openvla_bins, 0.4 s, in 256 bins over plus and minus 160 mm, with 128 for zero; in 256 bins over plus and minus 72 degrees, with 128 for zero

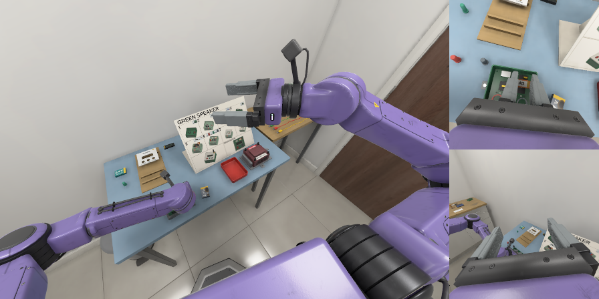R 3 -109 346, -93 -8 35, 27 -80 53, 94. L -210 176 668, -34 11 93, 85 -40 36, 27. Base. Head -19 48. Camera 697, 0 -67 -74

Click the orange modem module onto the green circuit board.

128 128 128 128 128 128 255 123 124 138 128 128 128 0 128 128 128 128 128
